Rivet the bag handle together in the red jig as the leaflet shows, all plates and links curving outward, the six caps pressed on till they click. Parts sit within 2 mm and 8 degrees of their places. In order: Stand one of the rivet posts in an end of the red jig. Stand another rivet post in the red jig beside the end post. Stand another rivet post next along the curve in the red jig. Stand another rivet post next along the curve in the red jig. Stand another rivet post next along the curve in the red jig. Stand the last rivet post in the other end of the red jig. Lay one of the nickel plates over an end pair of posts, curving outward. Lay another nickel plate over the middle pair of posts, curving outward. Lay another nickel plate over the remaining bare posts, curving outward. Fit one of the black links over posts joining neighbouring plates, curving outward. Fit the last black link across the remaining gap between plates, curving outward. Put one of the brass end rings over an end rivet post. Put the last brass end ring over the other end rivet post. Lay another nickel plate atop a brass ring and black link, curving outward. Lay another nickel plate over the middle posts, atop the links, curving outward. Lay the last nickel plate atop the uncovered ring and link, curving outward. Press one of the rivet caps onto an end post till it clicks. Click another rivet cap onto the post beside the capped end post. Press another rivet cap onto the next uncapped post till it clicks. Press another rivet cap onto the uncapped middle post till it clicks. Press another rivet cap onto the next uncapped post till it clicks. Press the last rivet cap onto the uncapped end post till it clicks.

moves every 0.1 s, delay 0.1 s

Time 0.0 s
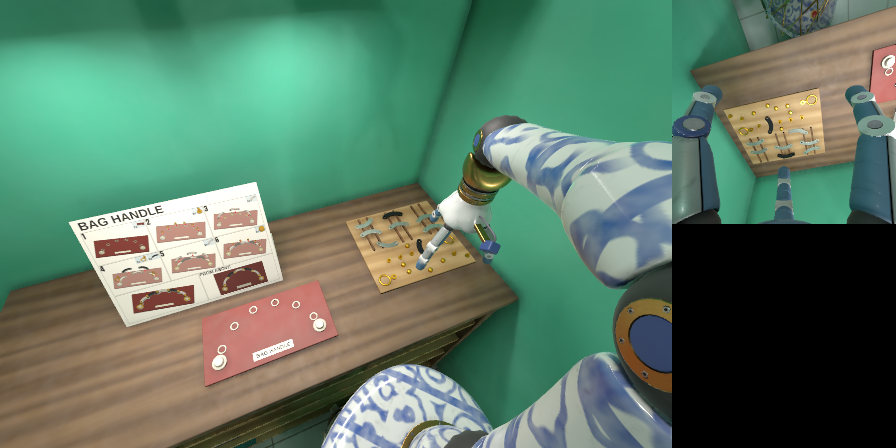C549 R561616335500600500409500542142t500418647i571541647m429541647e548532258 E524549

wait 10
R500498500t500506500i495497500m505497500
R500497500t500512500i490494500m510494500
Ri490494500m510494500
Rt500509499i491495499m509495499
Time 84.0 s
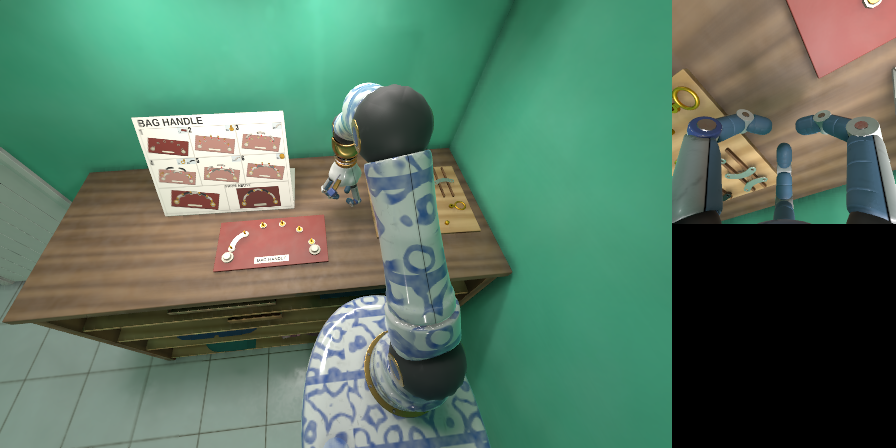C555 R513659388499600500445500583030t500477632i519511633m480512633e519551322 E494556

R554500520500510499500
R555500519500510500500
R554500519500510500500
R554500519500510500500
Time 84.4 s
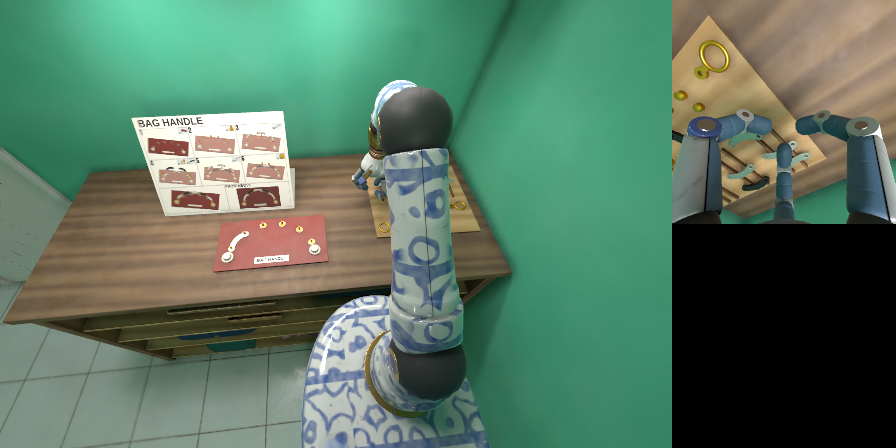C555 R537659396499600500459500591030t500477632i519511633m480512633e529556328 E494556

R554500520501510499500
R554500520501510499500
R554500519501510500500
R554501519501509500500
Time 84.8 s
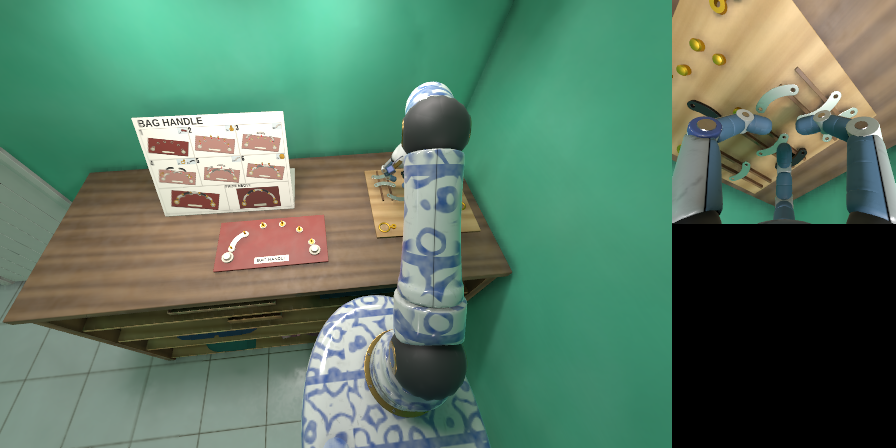C555 R560659404500600500473500596030t500477632i519511633m480512633e540564335 E494556

R554501520501507500500
R553501520501505499500
R552502519500504499500
R545503516501503500500
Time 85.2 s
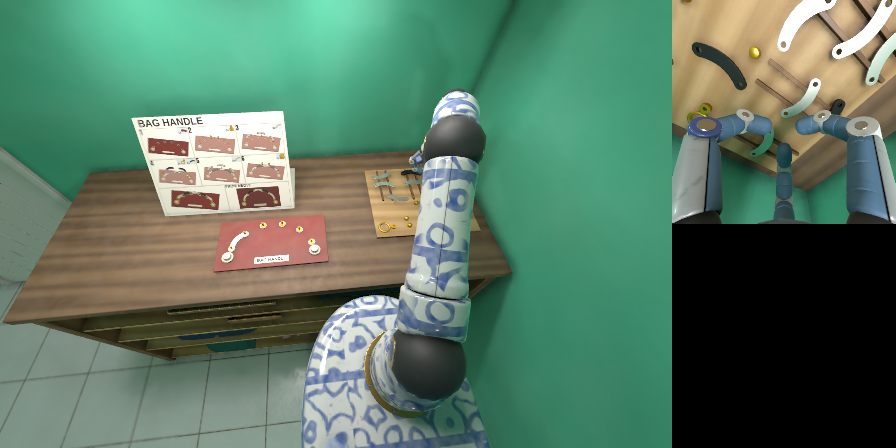C555 R583660412500600500482500598030t500477632i519511633m480512633e554580341 E494556

R536505513
R520508507
R507510503
R501507501
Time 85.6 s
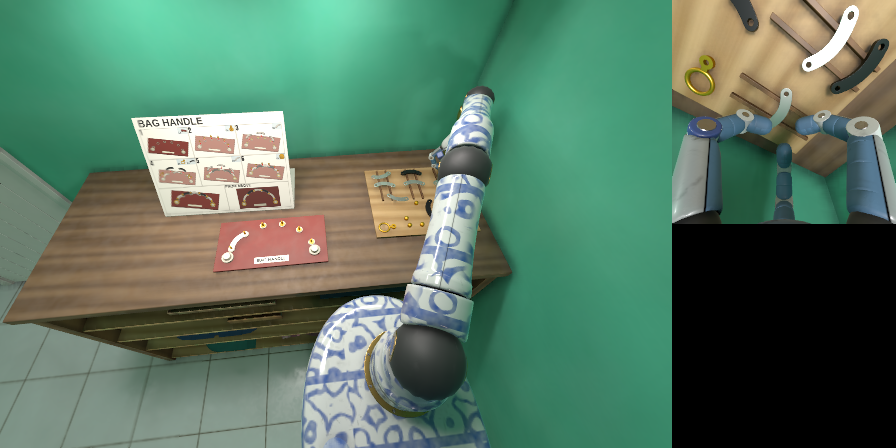C555 R596662416499600500484500599030t500477632i519511633m480512633e562593343 E494556

R500503501
hold
hold
hold
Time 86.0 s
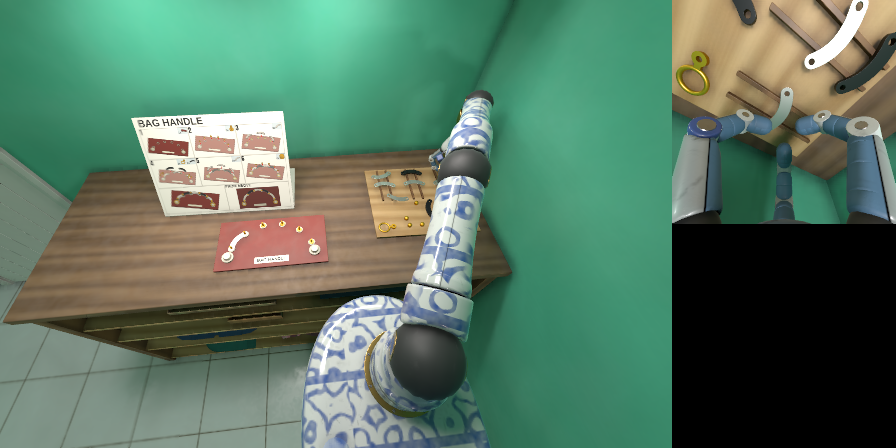C555 R596664417500600501484499599030t500477632i519511633m480512633e562593343 E494556

R500500500
hold
hold
R499500500
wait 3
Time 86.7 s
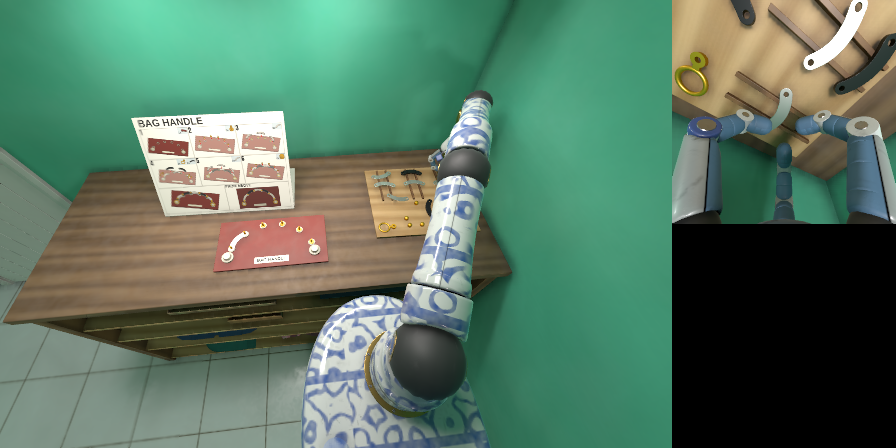C555 R596664417500600501484499599030t500477632i519511633m480512633e562593343 E494556

R500505500
R500510500
R500515500
R500517500
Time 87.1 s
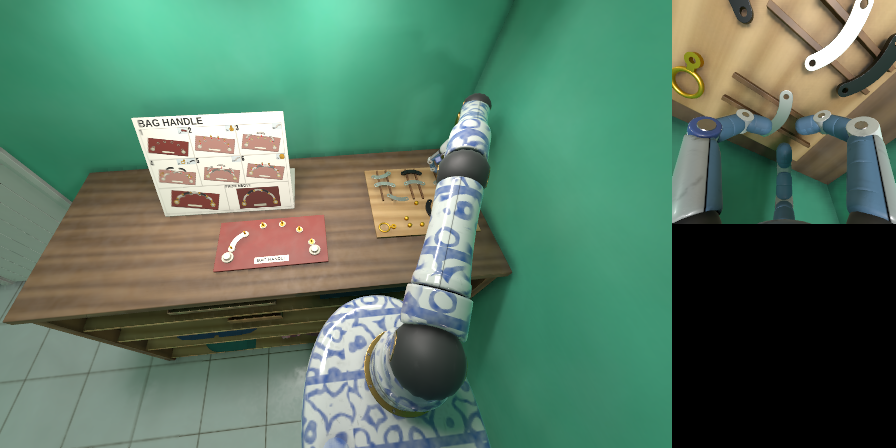C555 R596668417500600501484499599030t500477632i519511633m480512633e562594344 E494556

R500515500
R500509500t500503500i498498500m502498500
R500505500t500506500i496497500m504497500
Ri496497500m504497500
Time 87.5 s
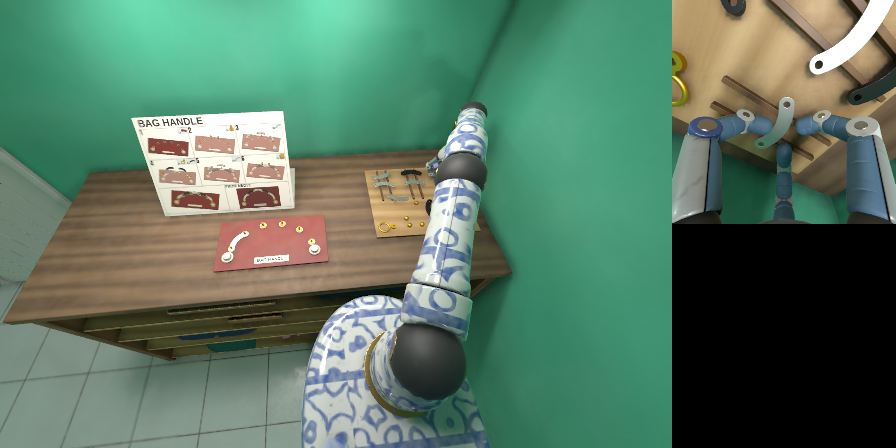C555 R596672417500600501484499599026t500479632i518510633m482510633e562596344 E494556

Rt500504500i495498500m504498500
Rt500503500i496498500m504498500
Rt500499499i499500499m501500499
Rt500501498i497498497m503498497
hold
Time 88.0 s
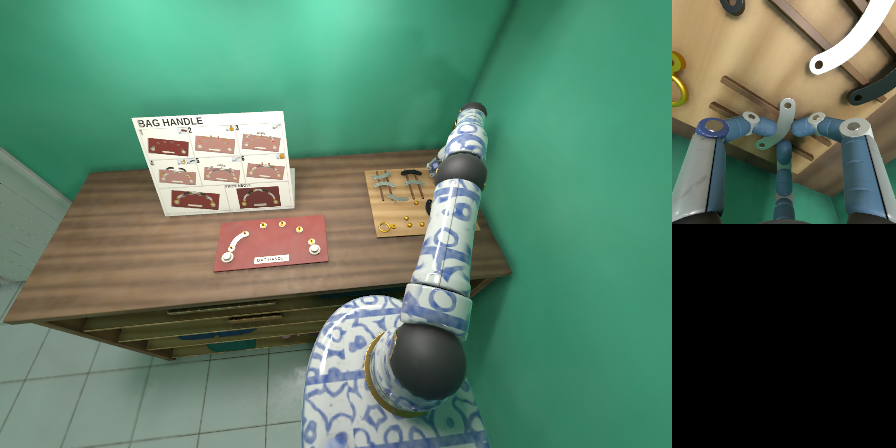C555 R596672417500600501484499599019t500482632i515509633m485509633e562596344 E494556

Rt500503499i497497499m503497499
R500499500i498497499m502497499
R500493500
R500486500i499497499
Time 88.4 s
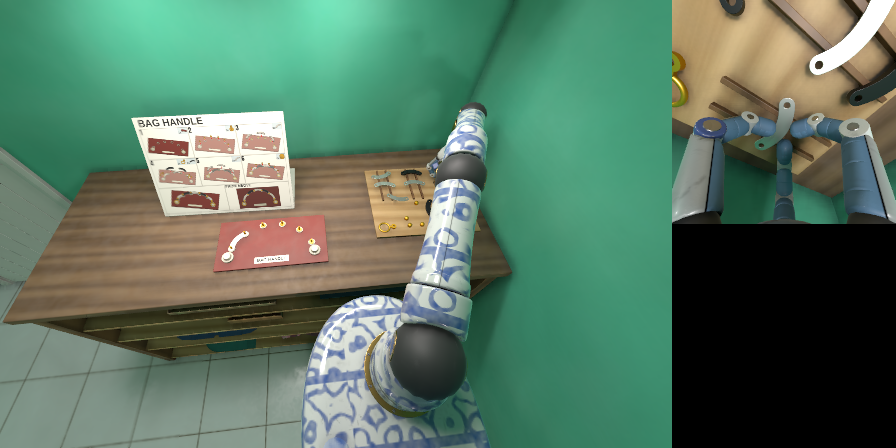C555 R596671417500600500484499599018t500481633i514508632m486508632e562596344 E494556

R498479499
R494475498
R482478495499501500500
R470483491
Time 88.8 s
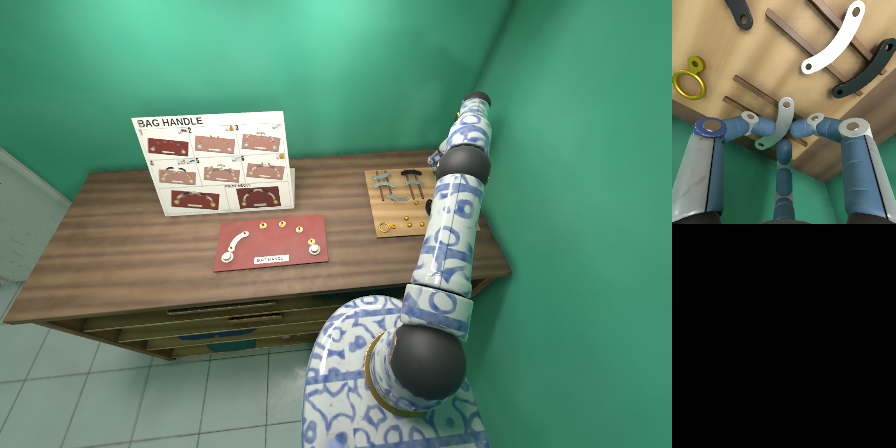C555 R592662416500600500484500599018t500481633i514508632m486508632e559588343 E494556

R460489488e468460492
R455494486m500497499
R451497484
R449499484
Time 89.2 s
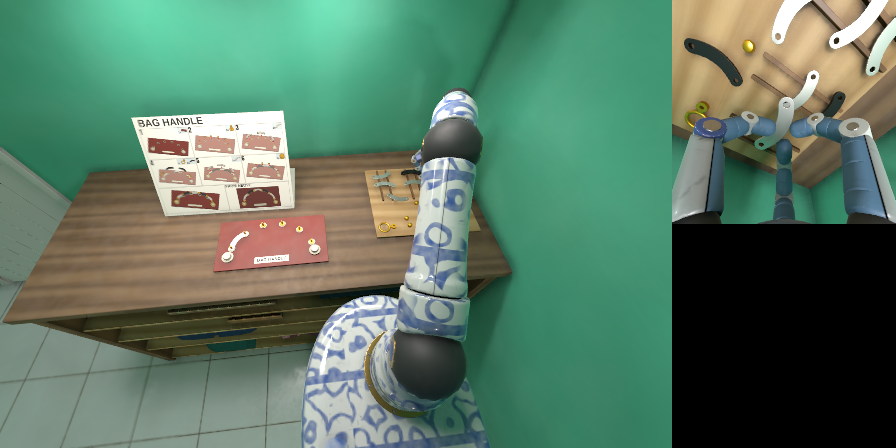C555 R574660410500600501485499599018t500481633i514508632m486508632e545571339 E494556

R448499484499501500500
R448499484
R448499484
R448499483500501500500
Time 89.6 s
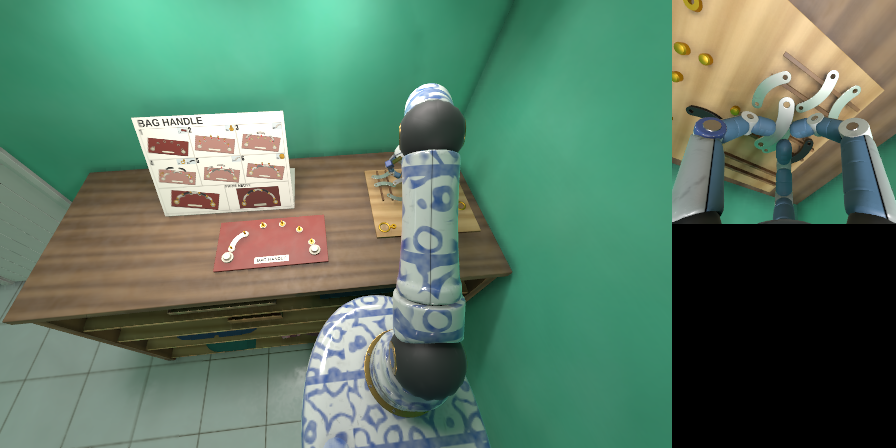C555 R551659404500600500486500599018t500481633i513508632m486508632e533561333 E494556

R448499483
R448499484
R448500484499501501500
R448500484
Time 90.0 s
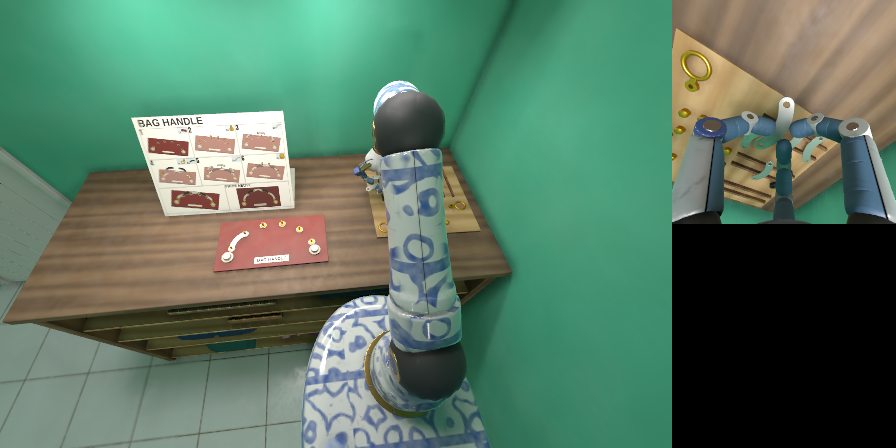C555 R528659397500600501487499599018t500481633i513508632m486508632e522556327 E494556

R448500484
R448499484
R448499484500501500500e473498488
R448500484
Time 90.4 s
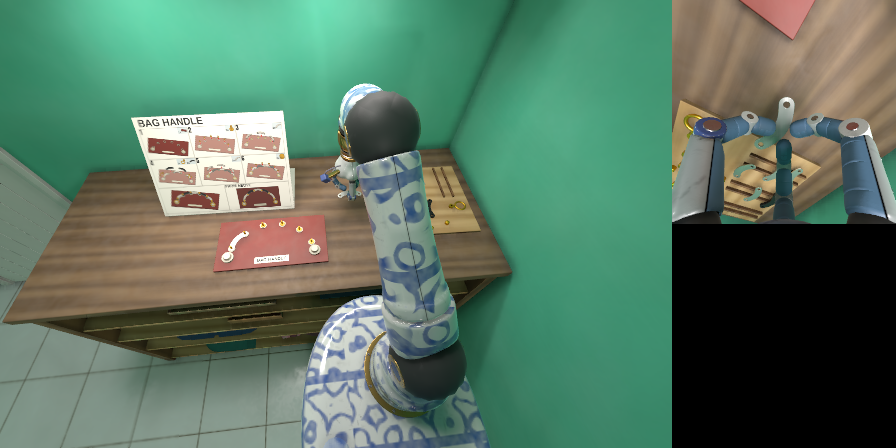C555 R506659390500600501488499599018t500481633i513508632m486508632e511553322 E494556

R448500484
R449500484499501501500
R449499484
R448499484
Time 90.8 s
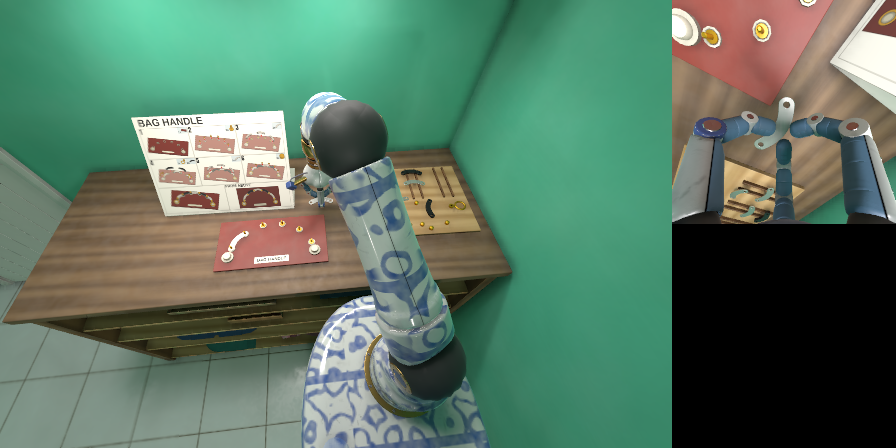C555 R483659384499600500490500599018t500481633i513508632m486508632e501554317 E494556

R448500484500501500500
R449501484
R452502485
R456505486
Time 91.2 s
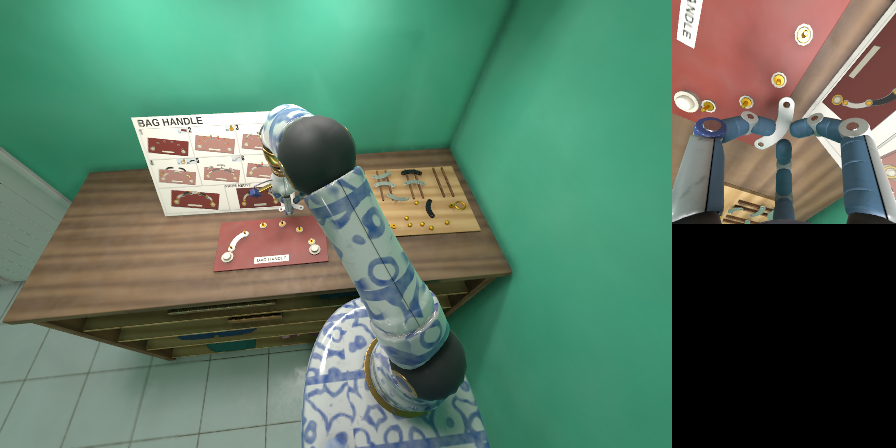C555 R462660377500600500491500600018t500481633i513508632m486508632e492557314 E494556

R466511489
R476516492
R488515496
R497512499
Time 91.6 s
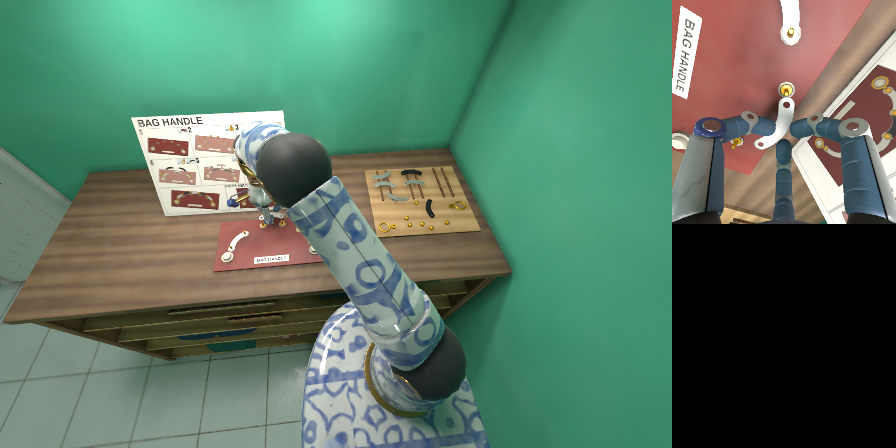C555 R450665374500600500491500600018t500481633i513508632m486508632e486562313 E494556

R501507500
hold
hold
R500500500
hold
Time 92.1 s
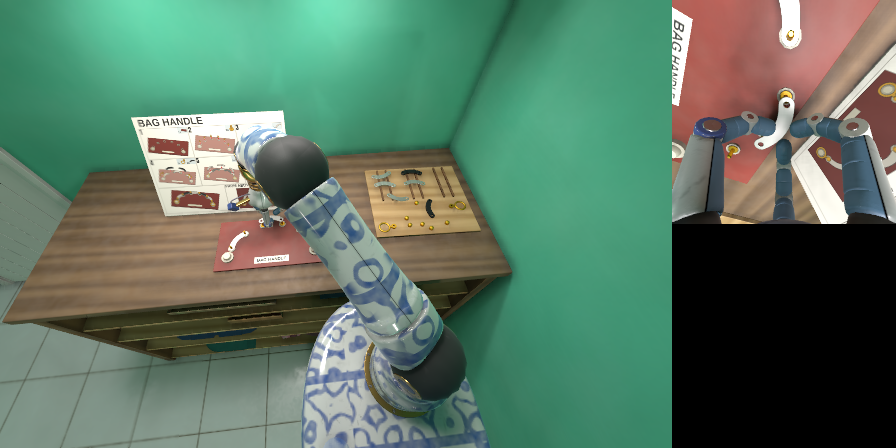C555 R450667374499600500491500600018t500481633i513508632m486508632e486563314 E494556

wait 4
R501499500
hold
hold
hold
R500501499
R500502499
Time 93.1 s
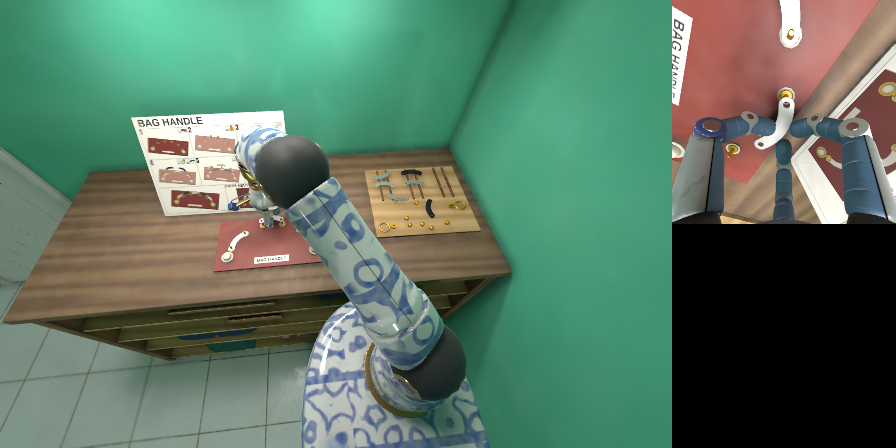C555 R451667374499600500491500600018t500481633i513508632m486508632e486563314 E494556

R500504500
R500505500
R500506500
R500507500
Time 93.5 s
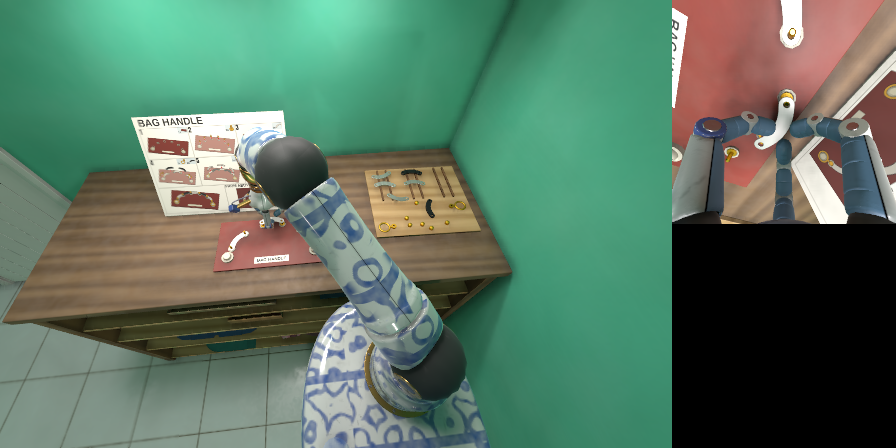C555 R451670374499600500491500600018t500481633i513508632m486508632e485564314 E494556

R500508500
R500508500
R500505500
hold
